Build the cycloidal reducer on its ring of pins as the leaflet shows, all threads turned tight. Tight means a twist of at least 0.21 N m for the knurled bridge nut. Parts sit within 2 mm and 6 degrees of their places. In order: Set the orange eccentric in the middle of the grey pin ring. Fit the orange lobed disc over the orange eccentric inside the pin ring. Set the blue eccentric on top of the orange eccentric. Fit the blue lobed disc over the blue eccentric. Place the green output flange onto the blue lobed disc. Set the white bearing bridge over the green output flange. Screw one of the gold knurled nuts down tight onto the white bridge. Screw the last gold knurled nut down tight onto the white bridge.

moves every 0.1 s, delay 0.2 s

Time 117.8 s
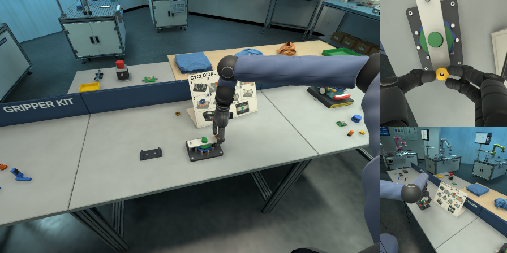C545 R530672400500600500501500600019t500474659i515516660m485515660e626564359 E487544

R500497498501489500500t500499500i500501500m500501500e501484500
R500498497501485500500t500497500i500503500m500503500e498478502
R500498497500476500500t500495500i500504500m500505500
R499497497500467500500t500495500i500506499m500507500
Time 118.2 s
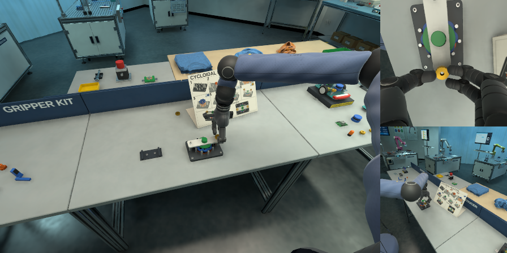C545 R530671400500600500490500600019t500474659i515517661m485515661e626560359 E487544

R499500497500463500500t500500499m500507500
R499498498501458500500t500503499i500504499
R499498499501454499500t500504500e497485502
R499498499500453499500t500503500
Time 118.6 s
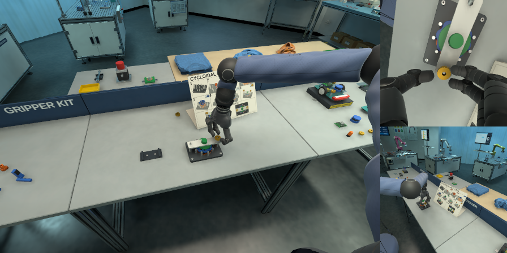C545 R530673399499600500445500583030t500470659i515523660m485522661e625558360 E487544

R498497499500452499500e497488502
R499498499500452500500t500501500
R499499499500451500500
R500500498500451500500e497493501
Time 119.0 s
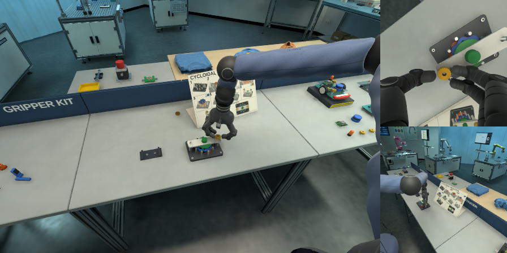C545 R530672399500600500404500528028t500474658i515524660m485524661e624551361 E487544

R499498498501451500500
R499497499501452500500
R499498498500451499500
R499499498500451499500e496493502
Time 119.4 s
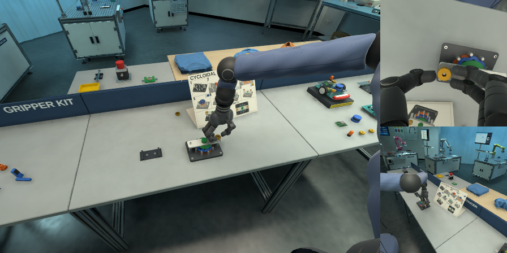C545 R529672399500600500410500457028t500474658i515524660m485524661e623548361 E487544

R499499499501452500500
R500498500501452500500e498491500
R500498498500452500500
R499498498500453500500
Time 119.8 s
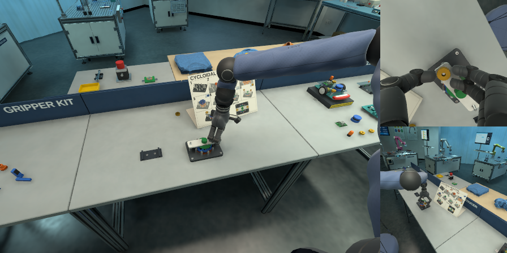C545 R530672399500600500460500408028t500474658i515524660m485524661e622545361 E487544

R499498499501454500500e502502499
R499499499501454499500
R500499499500453499500
R499498499500452500500e499493500
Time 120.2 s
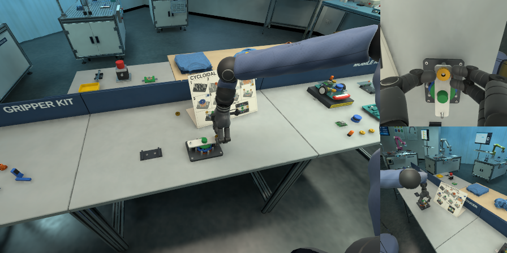C545 R530672399500600500528500404028t500474658i515524660m485524661e621542361 E487544

R499498498500452500500
R499498498501452500500
R499498499501451500500e496493501
R500499499500452500500
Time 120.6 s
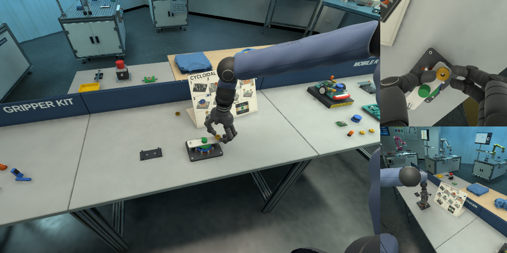C545 R530672399500600500584500445028t500474658i515524660m485524661e620540362 E487544

R499498499500452500500e496492501
R499499499501452500500
R499498499501452500500e494489501
R500499499500451499500
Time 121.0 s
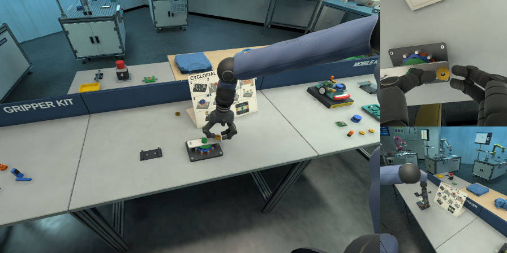C545 R530672399500600500599501513028t500474658i515524660m485524661e618536362 E487544

R499497499500451499500
R499498499501454500500
R500498499501469500500
R500499499500488500500
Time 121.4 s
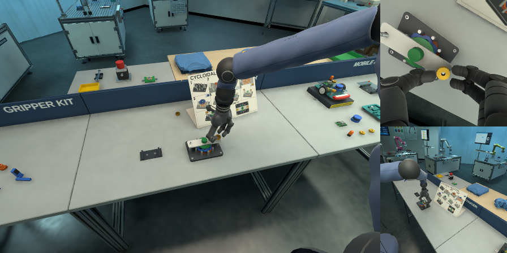C545 R530672399500600500566500575028t500474658i515524660m485524661e616531363 E487544

hold
hold
R499499499500503500500t500503500i500497500m500496499
R499499498500507500500t500505500i500495500m500494499
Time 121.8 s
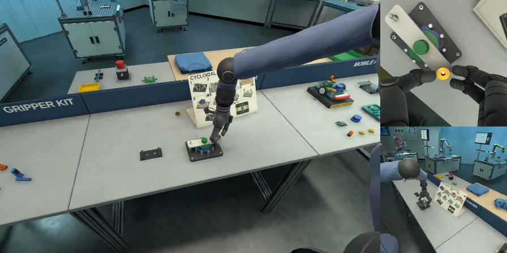C545 R530672399500600500551500586028t500474658i515524660m485524661e615530363 E487544

R499499498500511500500
R499499499500517500500t500499500i500495500m500495500e502504500
R500499500500529500500i500495500m500495500
R500499500500541500500i500495500
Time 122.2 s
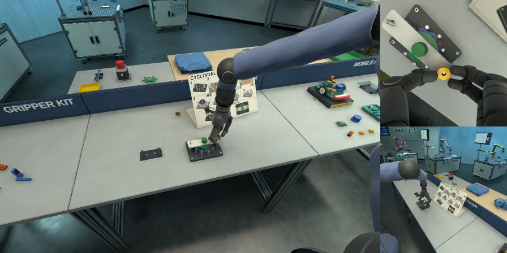C545 R530672399500600500561500579020t500477659i515520660m485519660e616531363 E487544

R499499499500547500500i500495500m500500501e506510499
R499499498500549500500t500504499i500500499m500499499
R499499497500549500500t500507498i500499499m500497498
R499499497500548500500t500509496i500497497m500494496
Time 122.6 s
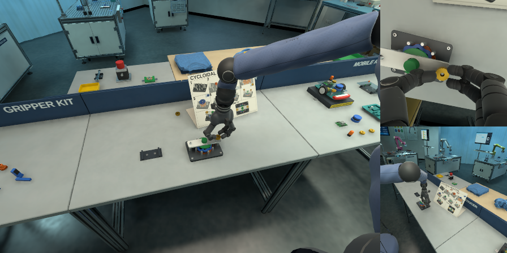C545 R530672400500600500595500531019t500475659i515516660m485517661e617534362 E487544

R499499498500548500500m500493496e503511500
R499499498500548500500t500509496i500494497m500491496
R499499498500549500500
R500499499500549500500e504510499
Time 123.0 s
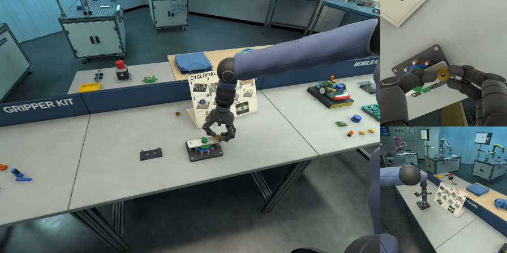C545 R530673399500600500592500461019t500476659i515517660m485518661e619538362 E487544

R500499499500549500500
R500499499500548500500
R500499499499548500500e502509500
R500499499499548500500
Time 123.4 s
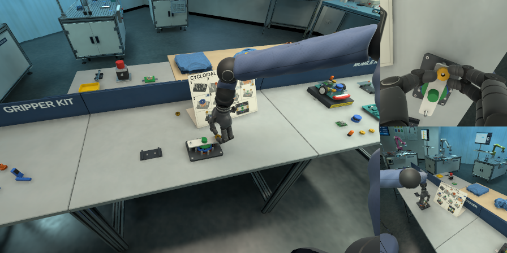C545 R530672399500600500543500410019t500476659i515517660m485518661e621542362 E487544

R500499500500548500500
R500499499500549500500e503510499
R500499499500549500500
R500499500500548500500
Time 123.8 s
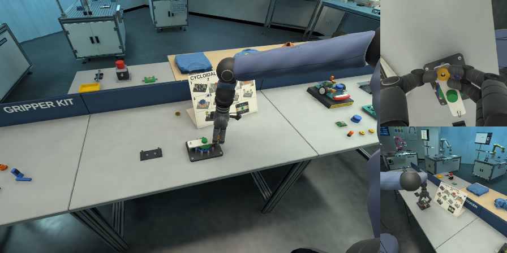C545 R529673399500600500474500403019t500476659i515517660m485518661e622546362 E487544

R501499500500549500500e505509498
R501499499500549500500
R501499499500549500500e502507499
R501499499500548500500
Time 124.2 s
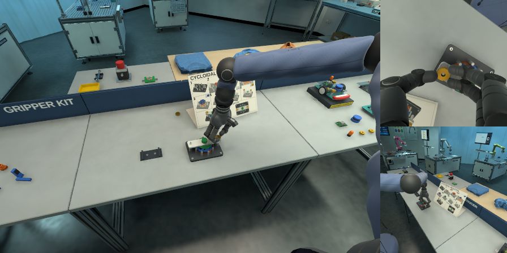C545 R529673399500600500417500444019t500477659i515518660m485518661e623549361 E487544

R501499499500548500500
R501499499500549500500
R501499499500549500500
R501499499500548500500e503505499
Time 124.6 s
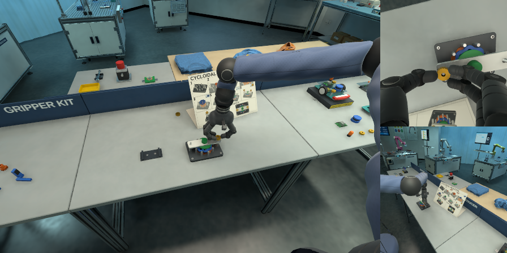C545 R529673399500600500401500512019t500477659i515518661m485518661e624553361 E487544

R501499499500549500500
R501499499499549500500m500489494
R502499499499548501500e504507499
R502499499500548500500
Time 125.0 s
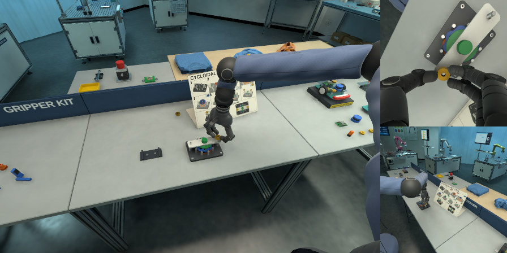C545 R529673399500600500434500575019t500477659i515518661m485518661e624556360 E487544

R502499499500547500500
R502499499500533500500
R502499499500514500500
hold
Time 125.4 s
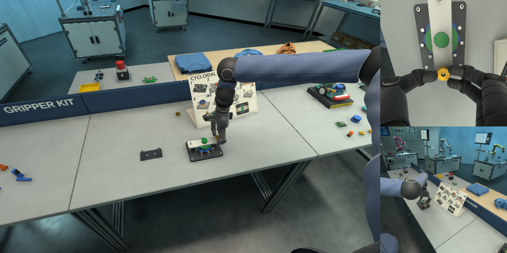C545 R529673399500600500495500600019t500477659i515518661m485518661e625559360 E487544

hold
R501498498500496500500t500505498i500496498m500494497e500493501
R501498498500493500500t500501500i500499500m500499500
R501498498500490500500t500499500i500501500m500501500
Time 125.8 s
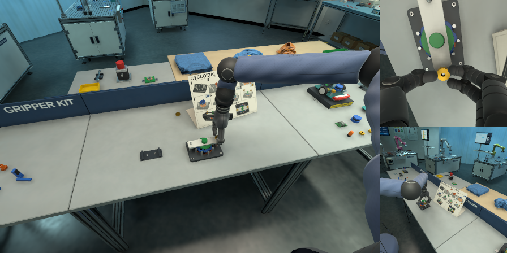C545 R529673399500600500501500600019t500477659i515518661m485518661e625560360 E487544

R501498498501484500500t500497500i500503500m500503500
R500498499501471499500t500495500i500504500m500505500e497484502
R500498499500458499500i500504500m500505500
R498498499500452500500t500498500i500504500m500505500e495488502
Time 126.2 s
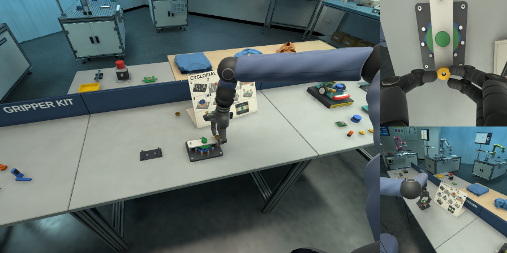C545 R530673399499600500482500598022t500475659i515521661m485519661e625557360 E487544

R499498499500452500500t500501499i500502499m500503499
R499498499500452500500m500501499
R499499498500451500500e498494501
R499498499501451500500t500501500
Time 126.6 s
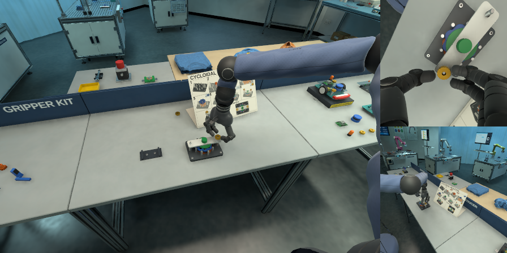C545 R530672399500600500423500564029t500473659i515524661m485525661e624550361 E487544

R499498499501452500500
R499499498501452499500e498493501
R499498499501452499500
R499498499500451499500e498491501
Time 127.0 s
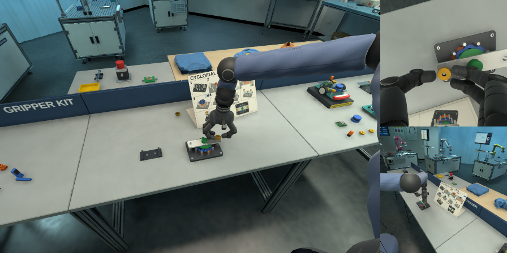C545 R529673399500600500400500498027t500474658i515524660m485524660e623548361 E487544

R499499498500452500500
R500499498500453500500e499494500
R500498499500455500500
R499498499501454499500e501501500
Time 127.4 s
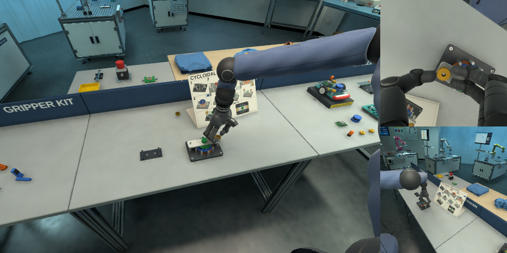C545 R530673399500600500426500432027t500474658i515524660m485524660e621544362 E487544

R499499498501453499500
R499499498500452500500e499495500
R499498499500452500500
R499498499501452500500
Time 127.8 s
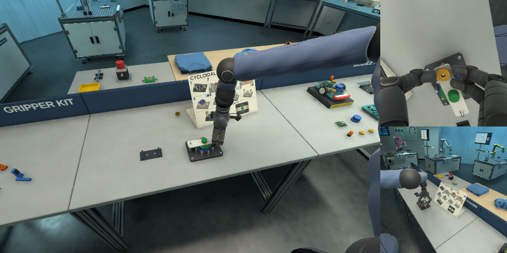C545 R530673399500600500486500401027t500474658i515524660m485524660e621543362 E487544

R499498499501451500500e496494501
R499498499500452499500
R499498499500452499500e494491502
R500499499501452500500
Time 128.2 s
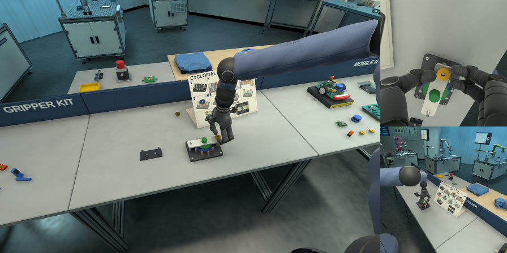C545 R529672399500600500555500416027t500474658i515524660m485524660e620539362 E487544

R500498499501452500500e497492500
R500498498500452500500
R499498499500452500500
R499499499500451500500e495491501
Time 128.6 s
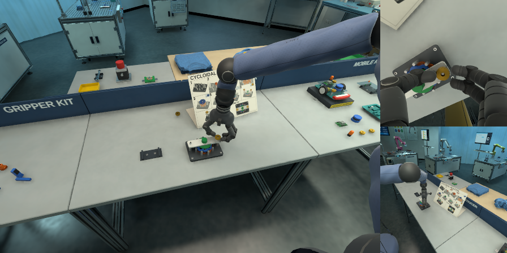C545 R530672399500600500596500472027t500474658i515524660m485524660e618535362 E487544

R499499499500452499500
R499498499501452500500
R499498499501452500500e496490500
R500499498500452500500
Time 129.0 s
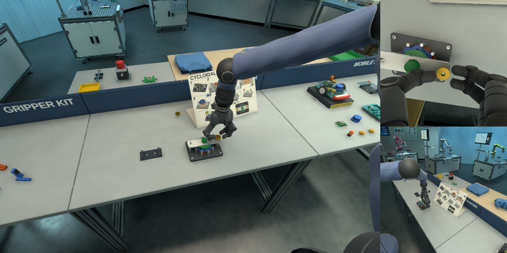C545 R529672399500600500590500543027t500474658i515524660m485524660e615530363 E487544

R499498499500464500500
R499498499500483500500
hold
hold
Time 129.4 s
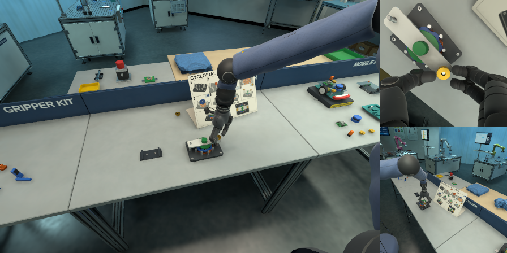C545 R530672399500600500551500586027t500474658i515524660m485524660e613526363 E487544

Ri500499500m500499500
R499499499500503500500t500505500i500495500m500495500
R499500499500507500500e506512500
R500500499500511500500i500495500m500495500e511521499
R500499499500517500500t500498500i500495500m500495500
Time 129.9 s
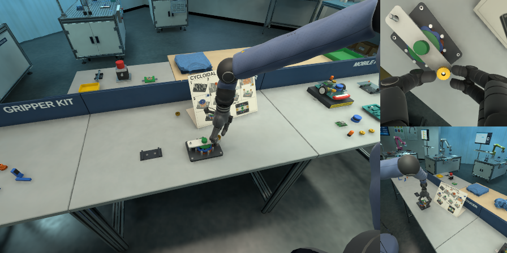C545 R530672399500600500552501586025t500475658i515523660m485523660e613526363 E487544

R500499499500530500500i500495500m500495500
R500499499500541500500i500500499m500495500
R500499498500547500500t500502499i500499499m500499499e506512499
R499499498500549500500t500506498i500498498m500498498
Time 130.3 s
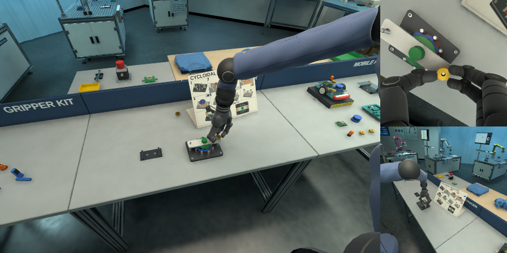C545 R530673400499600500573501568019t500476659i515518661m485517661e616532362 E487544

R498499498500548500500t500507498i500496499m500497498
R499499499500548500500t500507497i500496498m500496498e503512500
R500499499500548500500t500507497i500494498m500495497
R500499499500548500500t500508496m500494497e504510499
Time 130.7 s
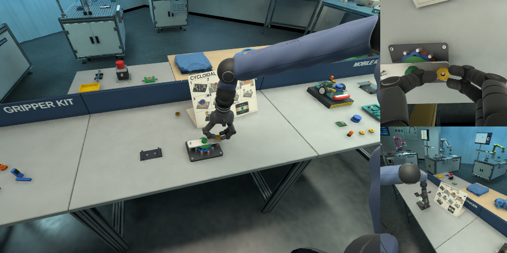C545 R530673399499600500600501504019t500476659i515518660m485517660e619537362 E487544

R500499499499549500500i500493497
R500499500499548500500t500509496
R500499500500548500500e504509499
R500499500500549500500
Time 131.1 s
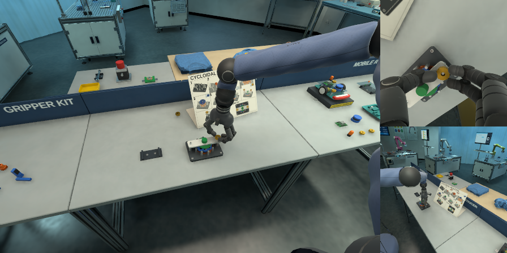C545 R530673399500600500578500438019t500476659i515518660m485517660e620541362 E487544

R500499500500547500500e501504500
R501499500500546500500e500500500
R501499499500546500500
R501499499499546500500
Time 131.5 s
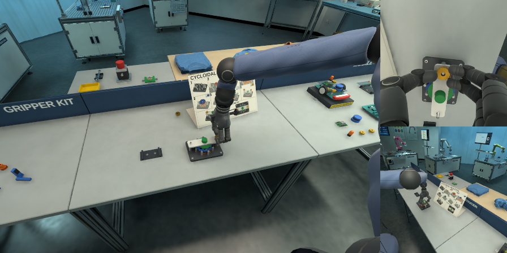C545 R529673399500600500519500402019t500476659i515518660m485517661e621543362 E487544

R501499499499548500500e504509499
R501499499500549500500
R501499499500549500500
R501499498500549500500e505509498
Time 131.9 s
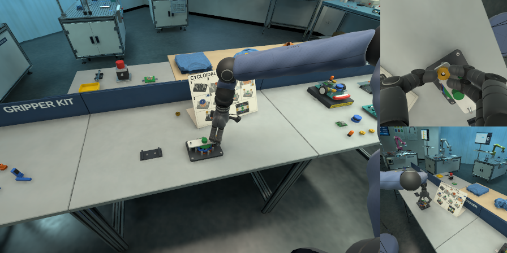C545 R529673399500600500453500412019t500477659i515518660m485517661e622546362 E487544

R501500498500548500500
R501500498500548500500e502509499
R501499498500548500500
R501499498500549500500e505510498
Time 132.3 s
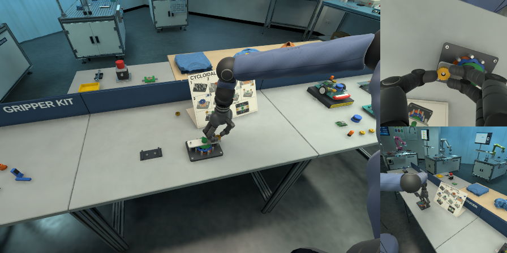C545 R529672399500600500406500465019t500477659i515519660m485517661e623549361 E487544

R501500498499549501500
R501500498499548500500e503508499
R501500498500549500500
R500500498500549500500
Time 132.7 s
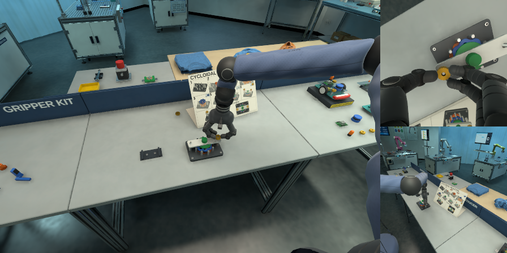C545 R529672399500600500406500535019t500477659i515519660m485518661e624552360 E487544

R500500498500548500500e503508499
R501500498500548500500
R500499498500549500500e502506499
R500499499499537500500
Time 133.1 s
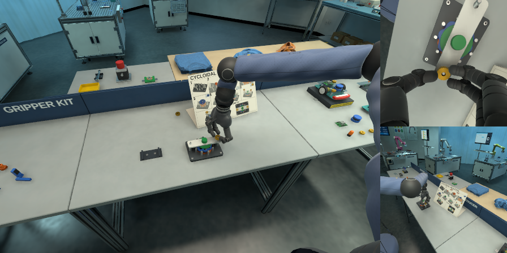C545 R529673399500600500452500588019t500477659i515519661m485518661e625556360 E487544

R500499499500516500500
R500499499500504500500
hold
Rt500507496i500492496
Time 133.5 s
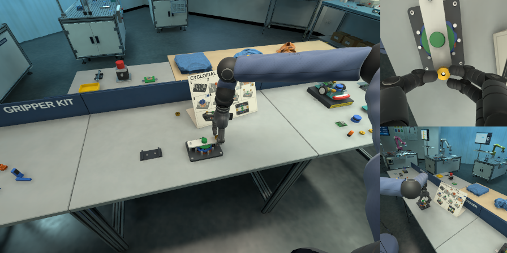C545 R529673399500600500501500600018t500477659i515519660m485517661e625557360 E487544

R500499499500498500500t500504498i500496498m500497498
R500498499500495500500t500499500i500501500m500501500
R500498498501491500500t500498500i500502500m500502500
R500498498501488500500t500497500i500503500m500504500
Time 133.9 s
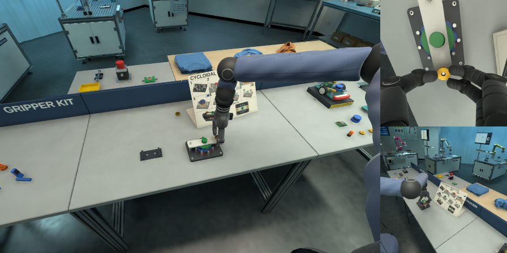C545 R529673400500600499501501600019t500477659i515519660m485517661e625557360 E487544

R500498499500477500500t500495500i500504500m500505500
R499498499500463499500t500497500i500504500m500506500e493477504
R498498499500455499500t500499500m500504500
R498497499501452500500t500501500e497485501
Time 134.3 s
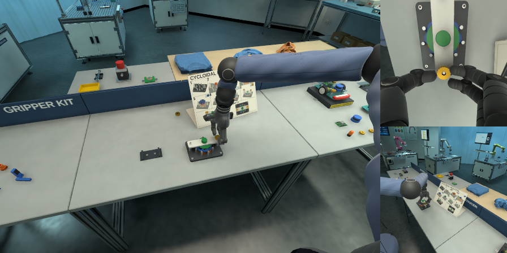C545 R530673399499600500479500598024t500474659i515521660m485521661e625557360 E487544

R499499498500452500500
R500498499500451500500t500502499
R499499499500451500500e498494501
R499499499501451500500
